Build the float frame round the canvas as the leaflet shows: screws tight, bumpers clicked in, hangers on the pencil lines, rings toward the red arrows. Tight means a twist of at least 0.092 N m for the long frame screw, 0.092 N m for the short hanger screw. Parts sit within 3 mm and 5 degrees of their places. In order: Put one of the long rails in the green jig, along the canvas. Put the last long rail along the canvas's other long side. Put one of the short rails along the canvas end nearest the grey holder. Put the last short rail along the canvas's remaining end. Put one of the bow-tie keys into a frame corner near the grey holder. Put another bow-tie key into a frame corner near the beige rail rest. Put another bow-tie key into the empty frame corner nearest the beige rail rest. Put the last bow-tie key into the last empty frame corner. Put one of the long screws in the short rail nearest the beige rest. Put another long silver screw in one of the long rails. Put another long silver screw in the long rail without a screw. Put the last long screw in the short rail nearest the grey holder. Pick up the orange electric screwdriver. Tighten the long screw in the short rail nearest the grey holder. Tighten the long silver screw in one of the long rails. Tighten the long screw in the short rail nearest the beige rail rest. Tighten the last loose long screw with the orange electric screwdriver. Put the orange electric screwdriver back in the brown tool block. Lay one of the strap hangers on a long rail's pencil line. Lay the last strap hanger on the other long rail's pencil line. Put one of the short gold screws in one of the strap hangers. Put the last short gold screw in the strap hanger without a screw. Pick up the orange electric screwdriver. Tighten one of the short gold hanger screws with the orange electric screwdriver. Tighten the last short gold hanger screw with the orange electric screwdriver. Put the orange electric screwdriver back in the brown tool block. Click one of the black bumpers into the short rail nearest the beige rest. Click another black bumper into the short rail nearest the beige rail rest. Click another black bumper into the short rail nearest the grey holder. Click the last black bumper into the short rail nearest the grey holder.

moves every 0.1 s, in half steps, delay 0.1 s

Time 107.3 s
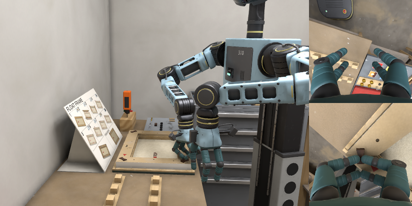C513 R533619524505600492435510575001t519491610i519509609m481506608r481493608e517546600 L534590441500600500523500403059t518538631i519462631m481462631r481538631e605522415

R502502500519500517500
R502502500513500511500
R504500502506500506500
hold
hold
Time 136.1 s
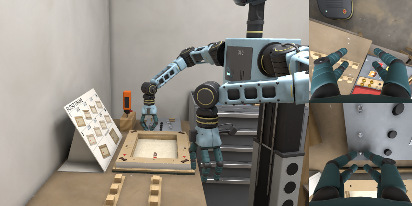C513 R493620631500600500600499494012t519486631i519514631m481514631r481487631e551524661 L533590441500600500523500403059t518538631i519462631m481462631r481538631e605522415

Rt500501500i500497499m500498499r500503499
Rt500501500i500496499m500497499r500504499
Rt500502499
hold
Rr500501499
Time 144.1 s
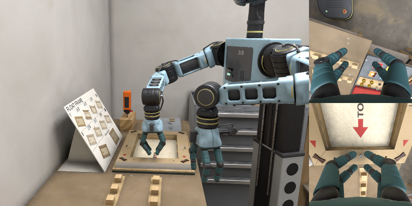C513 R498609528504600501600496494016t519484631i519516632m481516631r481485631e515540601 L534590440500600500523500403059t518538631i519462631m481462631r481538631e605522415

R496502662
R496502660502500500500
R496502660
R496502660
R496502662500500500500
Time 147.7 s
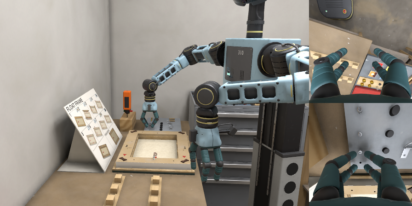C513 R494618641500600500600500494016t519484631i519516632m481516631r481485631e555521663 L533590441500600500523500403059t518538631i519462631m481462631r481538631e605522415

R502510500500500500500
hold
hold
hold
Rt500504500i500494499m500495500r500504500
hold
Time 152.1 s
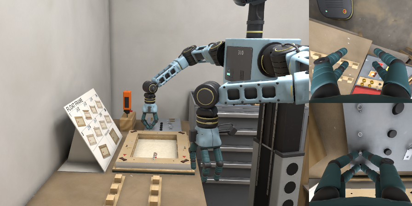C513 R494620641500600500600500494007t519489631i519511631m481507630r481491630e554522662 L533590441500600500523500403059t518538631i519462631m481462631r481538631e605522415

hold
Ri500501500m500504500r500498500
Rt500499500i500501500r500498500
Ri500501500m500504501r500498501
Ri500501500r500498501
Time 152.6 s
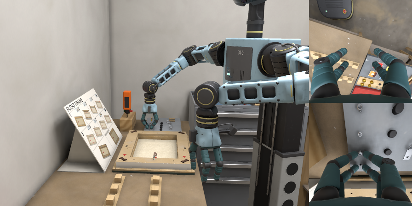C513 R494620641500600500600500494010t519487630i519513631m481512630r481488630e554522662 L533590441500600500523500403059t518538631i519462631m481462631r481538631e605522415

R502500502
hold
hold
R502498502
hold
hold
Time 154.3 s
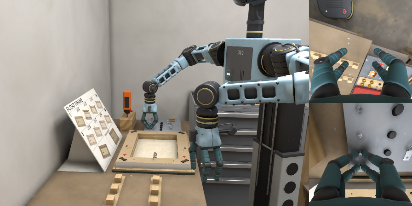C513 R494620641500600500600500494006t519488630i519511630m481509630r481491630e554522663 L533590441500600500523500403059t518538631i519462631m481462631r481538631e605522415

hold
hold
R502494500
R502490500
R502486500
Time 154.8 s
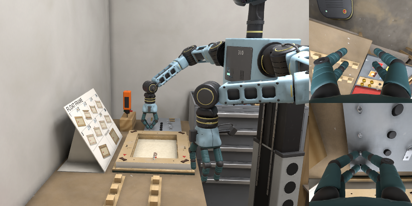C513 R494619641500600500600500494006t519489631i519511631m481509630r481491630e554522663 L533590441500600500523500403059t518538631i519462631m481462631r481538631e605522415

R502488500
hold
R502496500
hold
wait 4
R504474498
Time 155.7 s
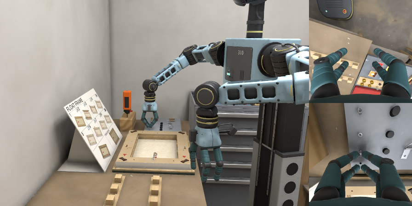C513 R494618641500600500600500494006t519489631i519511631m481509630r481491630e555521663 L533590441500600500523500403059t518538631i519462631m481462631r481538631e605522415

R508452490
R524440455
R542448418
R560466383
R567482365
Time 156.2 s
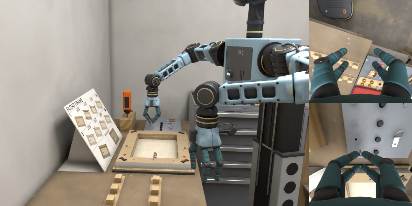C513 R498608632499600500600501493006t519489631i519511631m481509630r481491630e558518664 L534590441500600500523500403059t518538631i519462631m481462631r481538631e605522415

R571494354
R573498354
R575500354e443534475
R575498354e430540463
R573498356e417546448
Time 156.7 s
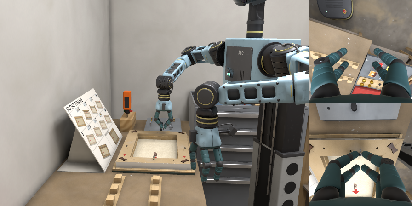C513 R515607598499600501600501493006t519489631i519511631m481509630r481491630e549524660 L533590441500600500523500403059t518538631i519462631m481462631r481538631e605522415

R573498356
R571498358
R568500367
R551506399
R533512438
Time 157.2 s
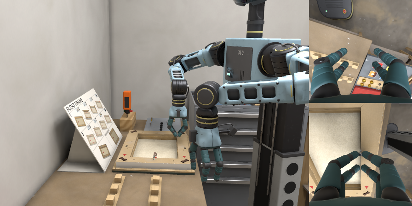C513 R528607571500600501600501494006t519489631i519511631m481509630r481491630e534535647 L533590441500600500523500403059t518538631i519462631m481462631r481538631e605522415

R517510473
hold
hold
hold
hold
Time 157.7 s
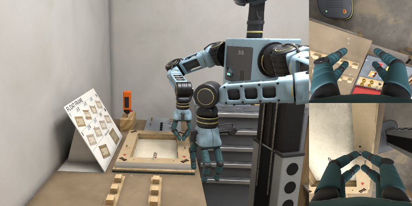C513 R531609565500600500600500493006t519489631i519511631m481509630r481491630e529540640 L534590441500600500523500403059t518538631i519462631m481462631r481538631e605522415

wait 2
R502500504
R500502504
hold
R500500502
hold
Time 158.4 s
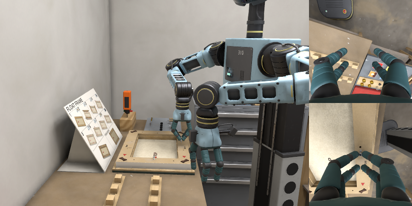C513 R530609566500600500600500493006t519489631i519511631m481509630r481491630e530539641 L534590441500600500523500403059t518538631i519462631m481462631r481538631e605522415

hold
hold
hold
hold
R502504508498500504500
R505508512498500508500
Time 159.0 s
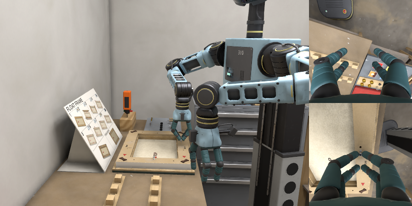C513 R530609566500600500600500493006t519489631i519511631m481509630r481491630e530539641 L534590441500600500523500403059t518538631i519462631m481462631r481538631e605522415

R505510512
R504510508498498504500
R502514504498500502500
R502516502
R500518502
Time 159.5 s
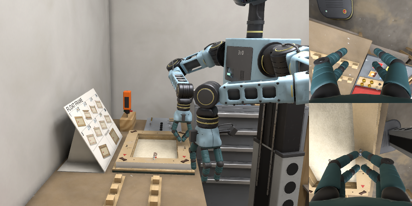C513 R531611567496600499600504494006t519489631i519511631m481509630r481491630e532540642 L534590441500600500523500403059t518538631i519462631m481462631r481538631e605522415

R502516500
R502512502
hold
hold
hold
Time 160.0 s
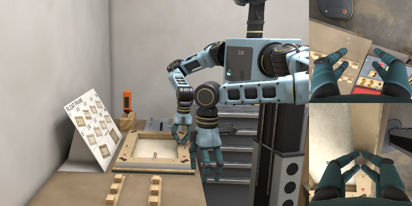C513 R531614567496600499600504494006t519489631i519511631m481509630r481491630e532541642 L534590441500600500523500403059t518538631i519462631m481462631r481538631e605522415

Ri500499500
Rt500501500
Rt500499500i500501500m500501500r500499500
Rt500496500i500503500m500504500r500496500
Ri500503500
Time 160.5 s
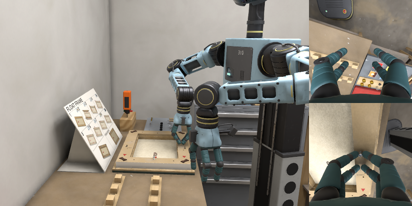C513 R531614567496600499600504494007t519489631i519512631m481509630r481491630e532541642 L534590441500600500523500403059t518538631i519462631m481462631r481538631e605522415

Rt500497500
Ri500502500m500503501r500497501
Rt500499500m500503501r500497501
Rm500503501r500497501
Ri500501500
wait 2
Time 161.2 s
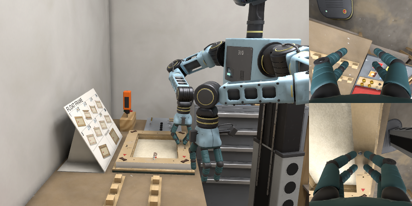C513 R531614567496600499600504494015t519484631i519516631m481516631r481485631e532541642 L534590441500600500523500403059t518538631i519462631m481462631r481538631e605522415

Rm500501500
hold
hold
R500500502500500498500
R500498504502500494500
R500498504502500494500
R502498504502500494500
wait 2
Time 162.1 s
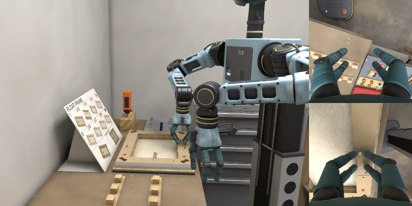C513 R531614568499600500600501494015t519484631i519516631m481516631r481485631e532541642 L533590441500600500523500403059t518538631i519462631m481462631r481538631e605522415

hold
R500500502t500505500i500495500m500496500r500504500
hold
Rt500505500m500496500r500504500
Rt500501499i500498499
Rt500501499i500497499m500497499r500502499
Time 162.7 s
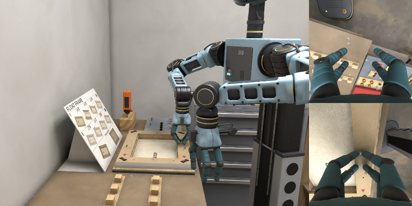C513 R530614568500600500600500494007t519489631i519512631m481512631r481488631e532540642 L534590441500600500523500403059t518538631i519462631m481462631r481538631e605522415

Rt500502499i500496499m500497499r500503499
hold
hold
R502500498
R502500494e492498492
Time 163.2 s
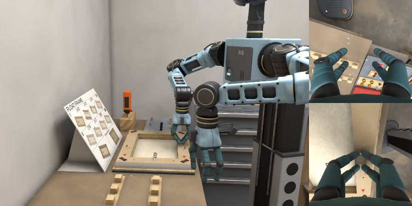C513 R530614568500600500600500494006t519489630i519511631m481509630r481491630e532540642 L534590441500600500523500403059t518538631i519462631m481462631r481538631e605522415

R502500492
hold
R500500496
hold
hold
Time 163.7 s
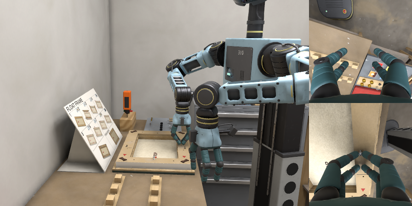C513 R530614566500600500600500494006t519489630i519511631m481509630r481491630e530540641 L533590441500600500523500403059t518538631i519462631m481462631r481538631e605522415

R502502500
hold
hold
hold
Rt500501500i500498499
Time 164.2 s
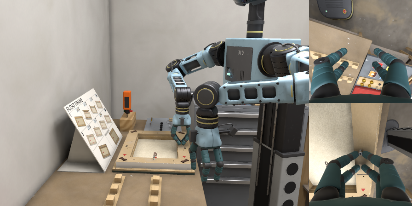C513 R530614566500600500600500494005t519489630i519511631m481509630r481491630e530541640 L534590441500600500523500403059t518538631i519462631m481462631r481538631e605522415

Ri500499500
Rt500499500i500501500m500501500r500499500
Rt500497500i500504500m500504500r500496500
Rt500496500i500504500m500505500r500495500
Ri500504500
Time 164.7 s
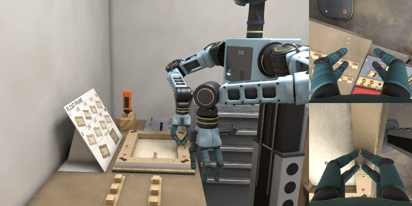C513 R530614566500600500600500494009t519487631i519513631m481511630r481489630e530541640 L534590441500600500523500403059t518538631i519462631m481462631r481538631e605522415

Rt500498500i500503500m500503501r500496501
Rt500498500m500503501r500497501
hold
hold
Rr500499500
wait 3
R504498504
R506496508
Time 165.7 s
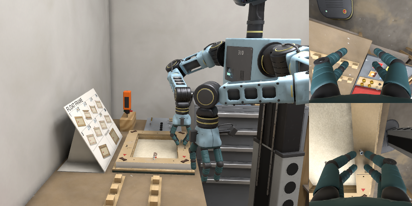C513 R530614566500600500600500494016t519484631i519516631m481516631r481484631e530541640 L534590441500600500523500403059t518538631i519462631m481462631r481538631e605522415

R506496508
R504498508
R504498504
hold
hold
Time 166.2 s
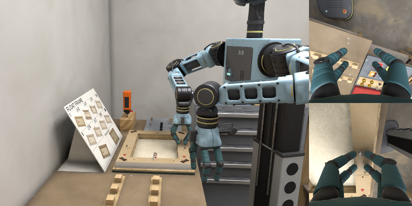C513 R531614567500600500600500493016t519484631i519516631m481516631r481484631e531540641 L533590441500600500523500403059t518538631i519462631m481462631r481538631e605522415

hold
Rt500504500i500495500m500496500r500504500
hold
Rt500504500i500495500m500495500
Rt500500501i500499500m500499500r500500501
Rt500502500i500497499m500497499r500503499
Rt500502499i500496499m500497499
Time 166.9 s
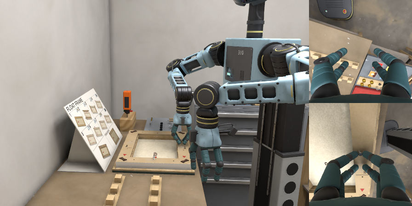C513 R531614567500600500600500494008t519487631i519512631m481512631r481487631e531540641 L534590441500600500523500403059t518538631i519462631m481462631r481538631e605522415

hold
Rt500502499
Rr500501500
hold
hold
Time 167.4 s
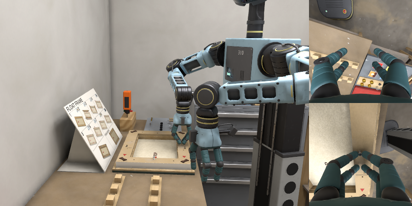C513 R531614567500600500600500494006t519488631i519510631m481509630r481490630e531540641 L534590441500600500523500403059t518538631i519462631m481462631r481538631e605522415

R498500500502500498500
R498502498
hold
hold
R502500500
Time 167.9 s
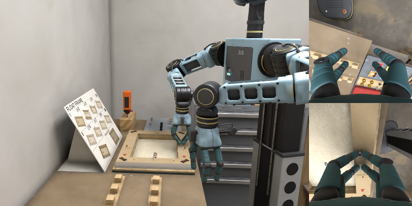C513 R531614567501600501600499494006t519488631i519510631m481509630r481490630e530541640 L534590441500600500523500403059t518538631i519462631m481462631r481538631e605522415

hold
R504500500
hold
R502500500
hold
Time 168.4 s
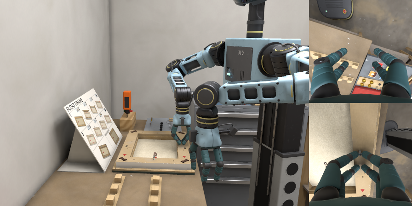C513 R531614566501600501600499494006t519488631i519510631m481509630r481490630e530541640 L534590441500600500523500403059t518538631i519462631m481462631r481538631e605522415

hold
Rt500501500i500499499
Rt500499500i500499500
Rt500498500i500502500m500502500r500498500
Rt500496500i500504500m500504500r500496500
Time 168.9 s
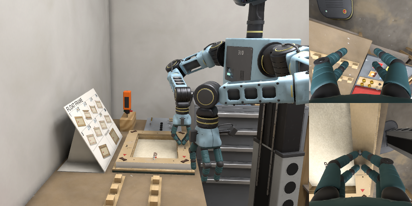C513 R531614566501600501600499494007t519488631i519511631m481509630r481490630e530541640 L534590441500600500523500403059t518538631i519462631m481462631r481538631e605522415

R502500502m500504500r500496500
Ri500504500m500504500r500496500
Ri500503500m500504501r500497501
Rr500497501
hold
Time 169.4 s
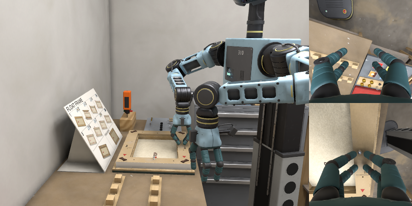C513 R531614566501600501600499494016t519484631i519516631m481515631r481485631e530541640 L534590441500600500523500403059t518538631i519462631m481462631r481538631e605522415

hold
Rm500501500
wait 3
R500478504
R497458514
R479460553
R461476596
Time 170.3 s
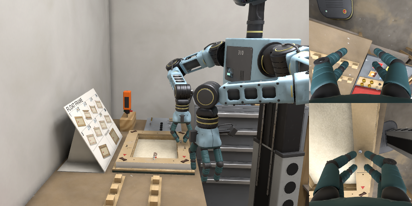C513 R530610568501600501600499494016t519484631i519516631m481516631r481484631e530539641 L533590441500600500523500403059t518538631i519462631m481462631r481538631e605522415

R446494631
R441500643
R439502645500500502500
R439500643
R439500641500500502500
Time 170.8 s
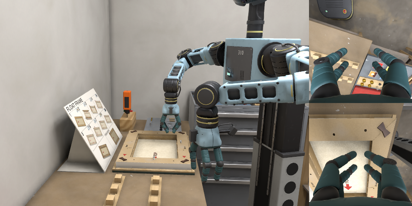C513 R517609598500600500600500494016t519484631i519516631m481516631r481484631e550524661 L534590441500600500523500403059t518538631i519462631m481462631r481538631e605522415

R439500643
R439500643
R441502643
R441502641
R441502639
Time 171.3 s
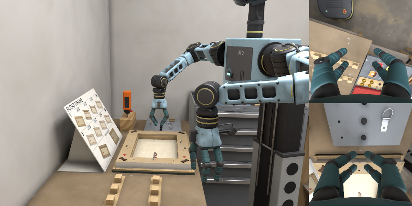C513 R505609626501600499600499494016t519484631i519516631m481516631r481484631e560518665 L534590441500600500523500403059t518538631i519462631m481462631r481538631e605522415

R444510631
R452520614
R468528578
R484530539
R496520510
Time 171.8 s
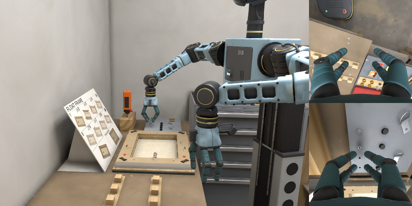C513 R495613651501600499600499493016t519484631i519516631m481516631r481484631e559518664 L533590441500600500523500403059t518538631i519462631m481462631r481538631e605522415

hold
R504502498500500502500
hold
hold
hold
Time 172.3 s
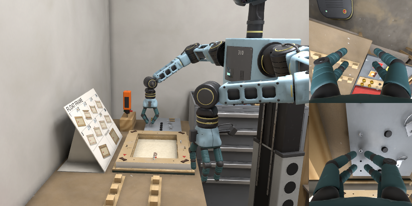C513 R494615651500600500600500494016t519484631i519516631m481516631r481484631e558519664 L533590441500600500523500403059t518538631i519462631m481462631r481538631e605522415

R502498500
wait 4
R502498498
hold
hold
hold
R504506500
R504512500
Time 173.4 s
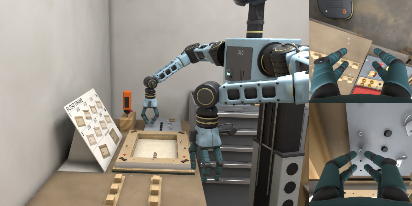C513 R494615651500600500600500494016t519484631i519516631m481516631r481484631e558519664 L533590441500600500523500403059t518538631i519462631m481462631r481538631e605522415

R504520500502500500500
R502524500
R502520498
R502514498
hold
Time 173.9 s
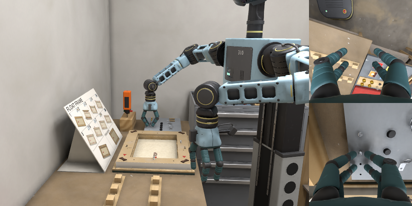C513 R495619651500600500600500494016t519484631i519516631m481516631r481484631e557520664 L533590441500600500523500403059t518538631i519462631m481462631r481538631e605522415

hold
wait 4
R502498502
hold
hold
hold
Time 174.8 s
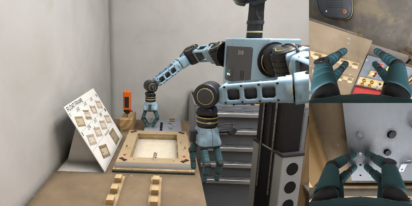C513 R495620651500600500600500494016t519484631i519516631m481516631r481484631e556521663 L533590441500600500523500403059t518538631i519462631m481462631r481538631e605522415

hold
Rt500504500i500495500m500496500r500505500
hold
Rt500504500i500495500m500496500
Rt500501500i500499500m500499500r500501500
Rt500502500i500497499m500497499r500503499
Ri500497499m500497499
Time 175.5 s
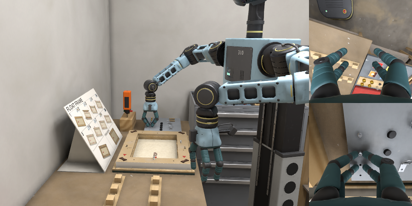C513 R495620651500600500600500494008t519488631i519512631m481512631r481488631e556521663 L533590441500600500523500403059t518538631i519462631m481462631r481538631e605522415

Rr500503499
Rt500502499i500497499
Rm500498500
Rr500501500
Ri500497499m500499500
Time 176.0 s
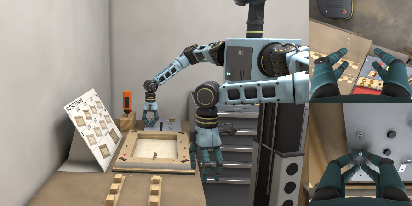C513 R495620651500600500600500494006t519489631i519511631m481510630r481491630e556521663 L533590441500600500523500403059t518538631i519462631m481462631r481538631e605522415

hold
hold
R502478500
R500456496
R495436472
R487432443
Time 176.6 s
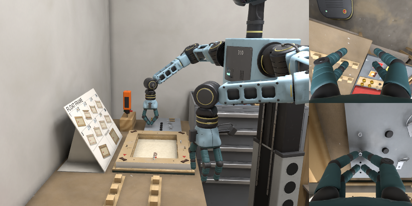C513 R494614650500600501600500494006t519489631i519511631m481509630r481492630e558519664 L533590441500600500523500403059t518538631i519462631m481462631r481538631e605522415

R477448405
R468472379
R465492364e431530471
R463498360
R463496358
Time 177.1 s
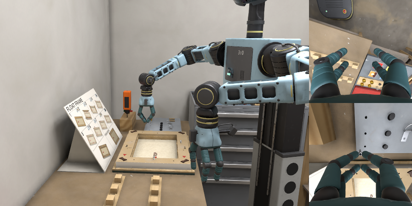C513 R489608628500600501600500494006t519489631i519511631m481509630r481492630e552522662 L533590441500600500523500403059t518538631i519462631m481462631r481538631e604522415

R465496358498500500500
R467496357
R465496360
R465498360
R465498360
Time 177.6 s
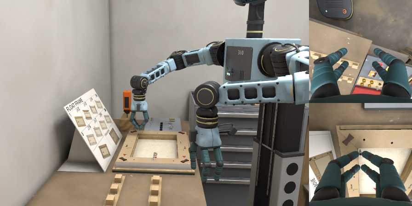C513 R479607595500600500600500494006t519489631i519511631m481509630r481492630e531530646 L533590441500600500523500403059t518538631i519462631m481462631r481538631e605522415

R465498362e427522399
R468500371e437516399
R477506403
R489510440
R497510476
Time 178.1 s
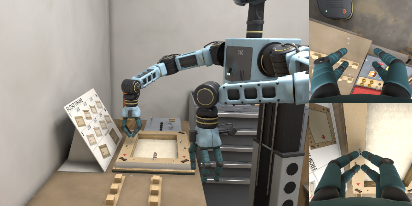C513 R473608571501600500600499494006t519489631i519511631m481509630r481492630e520533630 L533590441500600500523500403059t518538631i519462631m481462631r481538631e605522415

hold
hold
hold
hold
hold
